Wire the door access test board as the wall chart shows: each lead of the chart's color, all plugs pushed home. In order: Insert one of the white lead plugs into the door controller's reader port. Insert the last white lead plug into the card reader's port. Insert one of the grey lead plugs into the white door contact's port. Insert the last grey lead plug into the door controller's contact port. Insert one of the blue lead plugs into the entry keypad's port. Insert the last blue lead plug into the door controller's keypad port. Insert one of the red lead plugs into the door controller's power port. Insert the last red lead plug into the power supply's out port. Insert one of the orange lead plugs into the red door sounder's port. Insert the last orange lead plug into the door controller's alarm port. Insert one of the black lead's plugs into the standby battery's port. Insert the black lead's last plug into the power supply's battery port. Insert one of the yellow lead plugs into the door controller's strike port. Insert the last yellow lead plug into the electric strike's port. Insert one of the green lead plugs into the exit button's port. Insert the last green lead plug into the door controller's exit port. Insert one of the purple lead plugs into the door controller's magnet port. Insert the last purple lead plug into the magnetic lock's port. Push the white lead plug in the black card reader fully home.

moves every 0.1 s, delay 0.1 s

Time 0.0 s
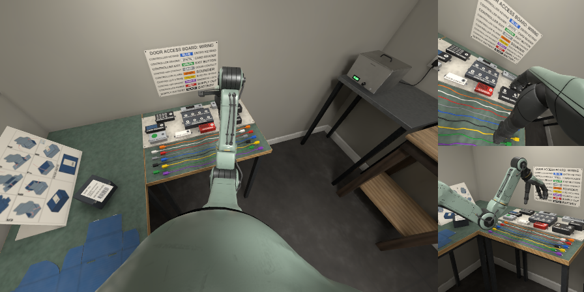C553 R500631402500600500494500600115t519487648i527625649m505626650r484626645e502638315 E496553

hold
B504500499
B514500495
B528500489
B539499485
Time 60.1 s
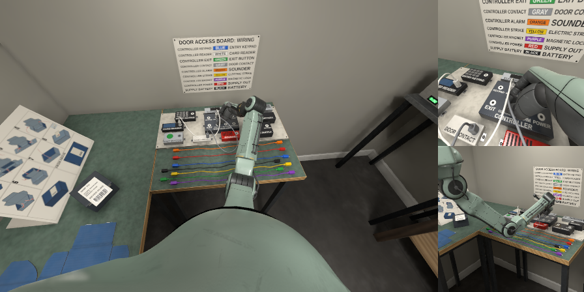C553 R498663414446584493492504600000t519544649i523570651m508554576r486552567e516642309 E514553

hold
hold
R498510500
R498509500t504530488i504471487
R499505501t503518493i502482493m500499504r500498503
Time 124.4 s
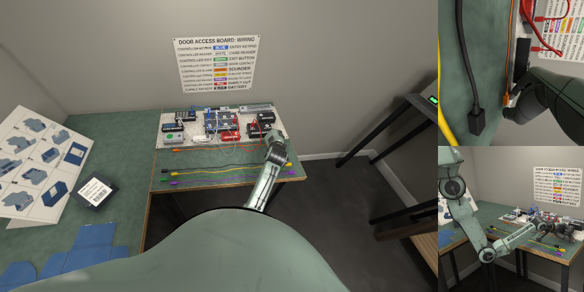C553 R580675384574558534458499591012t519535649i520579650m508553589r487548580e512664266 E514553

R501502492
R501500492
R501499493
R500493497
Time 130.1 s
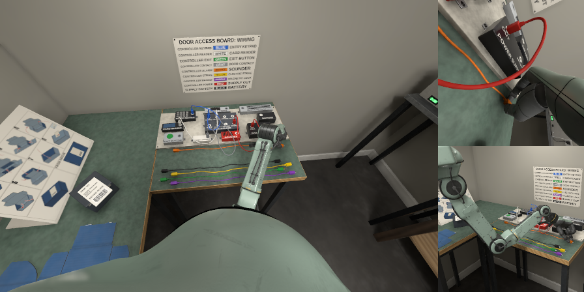C553 R578676383554584491516501599000t520544648i521571651m508553584r487549574e516657284 E514553

Rm500500496r500500497
Rm500500496r500501497
R501504498
R501498498t502518494m500500497r500501497
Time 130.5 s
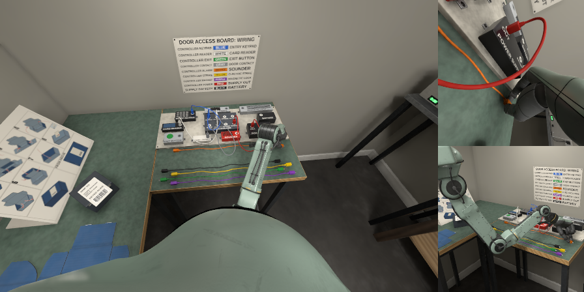C553 R578676383554584490516501599000t520544648i521571651m508553579r487549571e516657284 E514553

R500492498m500500497
R500487500t502515495i503481493m500501497r500501498
R500486500t501510498i502487496r500501498
R500491500t501508498i502489497r500502499
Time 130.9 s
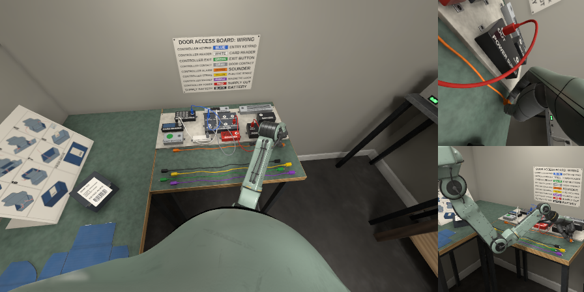C553 R578672382554584490516502599000t520543648i521570651m508554576r487550568e516657285 E514553

R500497500
R500499500
Rt501510497
hold
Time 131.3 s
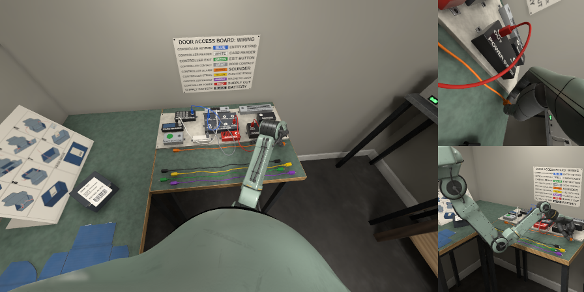C553 R578670382554584489516502599001t519542649i522570651m508554576r487552568e517656286 E514553

hold
R499489510500500501500
R498477519501501503500
R498468517504503508500t502512497i502488496
R498464510507505513500t502510497i501489496
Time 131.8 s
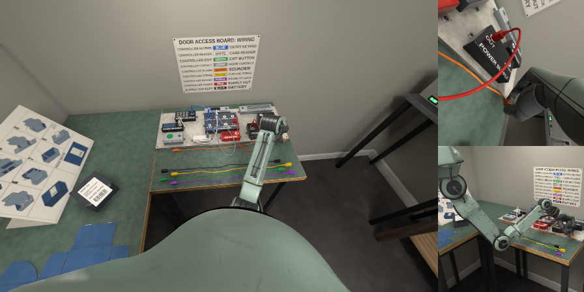C553 R577664387550586490517501598001t519542649i522570651m508554576r487552568e520651293 E514553

R499460505509507516500t502511497
R500460502509507516500
R499461501508506516500t501513496i502487495
R497462500508506516500t502514496i503485495
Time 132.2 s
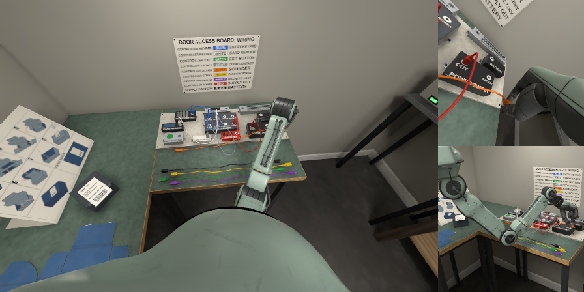C553 R576649390532595497526494596001t520542649i521570651m508554576r487552568e525647299 E514553

R491463500508507516500t502516495i503483494
R485466500508507516500t502518494i503481494
R478472501508506516500t502516495i502483494
R472480502508506516500t503518494i503481493
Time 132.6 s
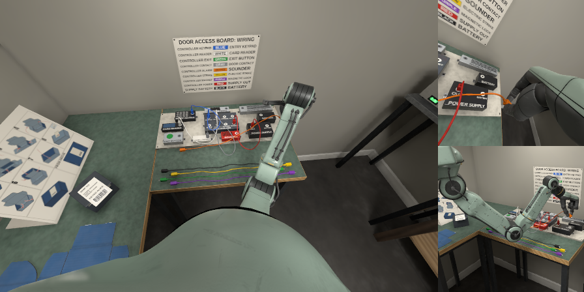C553 R571633390509599508537490592000t520542649i522570651m508554576r487552568e531641304 E514553

R468488503508506516500t503520493i504479492
R465495503508506516500
R464498502508506516500i503480492
R464500502508506516500t502513496i501485495
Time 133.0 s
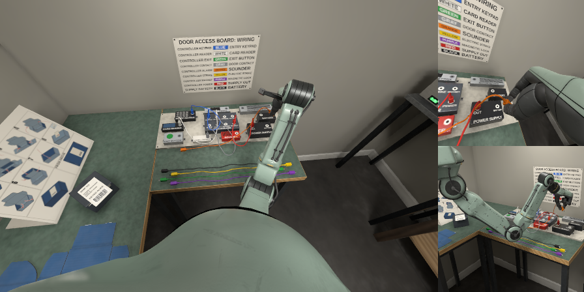C553 R556627392486597521549488587000t520543649i522569651m508554576r487552568e529642303 E514553

R464502502508507516500t502509498i501490497
R464504503508506516500t502509497
R466509502508506516500
R467515502509506516500
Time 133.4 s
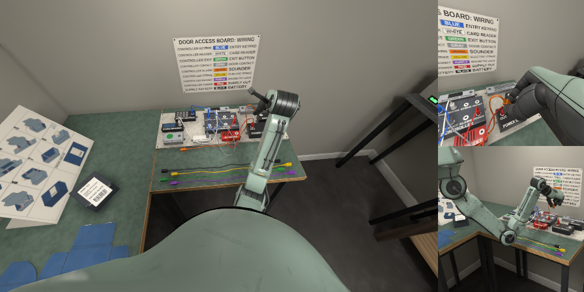C553 R537627394464586537561491579001t520542649i522570651m508554576r487552568e521650295 E514553

R473524501509506515500
R481532500508506515500t502512497i502488496
R489538499508506516500t502514496i502486495
R494540499509507516500t502516495i503484494
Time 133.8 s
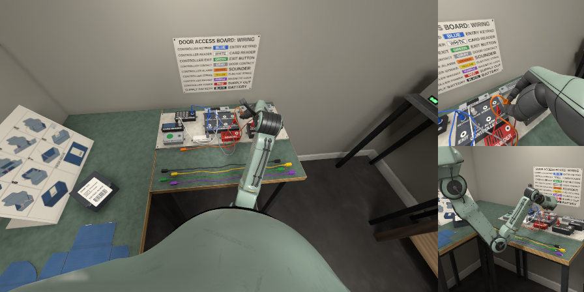C553 R526638395450570551569497572001t520542649i522570651m508554576r487552568e513660279 E514553

R497540499508506514500t502518494i503482493
R498539499506505511500t502519493i503481493
R499532499504503507500t502520493i502480493
R500524499
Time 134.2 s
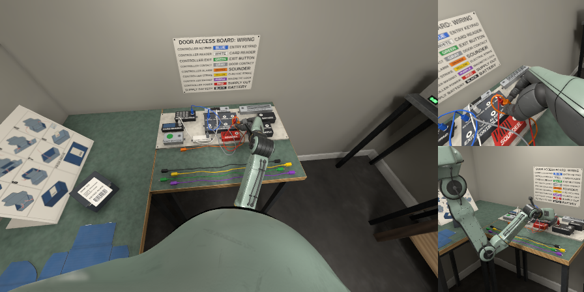C553 R524655395443554561575504566000t520543648i522570651m508554576r487552568e508664265 E514553

R500514500t501519494i504479492
R500507500
Rt501513496i503484494
Rt501509498i501489497
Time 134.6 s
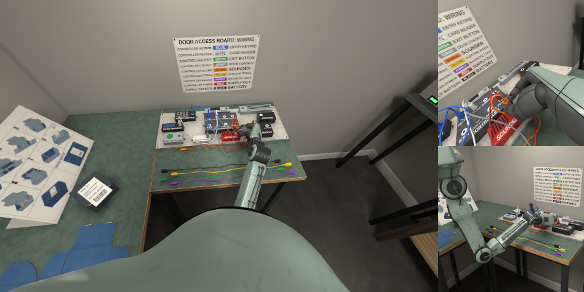C553 R524660395442553562575504566000t519543649i522569651m508554576r487552568e507665263 E514553

hold
hold
R500503501498500499500t501512497i502486496
R500506502497500499500t502514496i503485495
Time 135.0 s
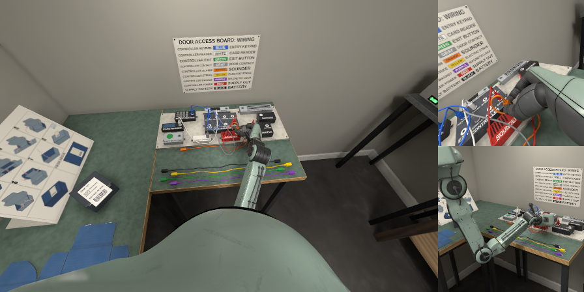C553 R524660395442553562575504566001t519542649i521570651m508554576r487552568e507665264 E514553

R500506501498500500500i503484495
R500506500t502515496
R500505500
R500504500
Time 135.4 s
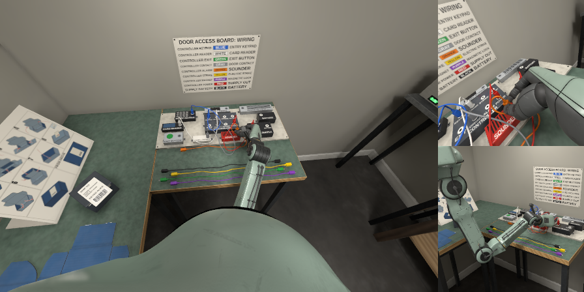C553 R524663396443555561575506566001t519542649i522569651m508554576r487552568e507665264 E514553

R499504501t501518494i502481493
R499504501t502521493i503478492
R500504501499500500500t502523492i504476491
Rt502526490i505473489
